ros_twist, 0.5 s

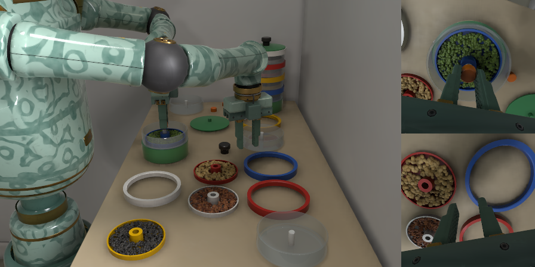R 542 24 912, 1 0 -100, 96 27 1, 30. L 321 157 922, -1 0 -100, 1 100 0, 21. Base. Camera 432 -853 1324, -1 92 -40, 100 -1 -4

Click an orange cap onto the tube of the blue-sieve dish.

right_twist: {linear: {x: 0.007, y: -0.005, z: -0.027}, angular: {x: 0.00, y: 0.00, z: 0.60}}
right_gripper: {position: 0.030}
left_twist: {linear: {x: 0.000, y: 0.001, z: -0.044}, angular: {x: 0.00, y: 0.00, z: 0.00}}
left_gripper: {position: 0.000}
cmd_vel: {linear: {x: 0.000, y: 0.000}, angular: {z: 0.000}}
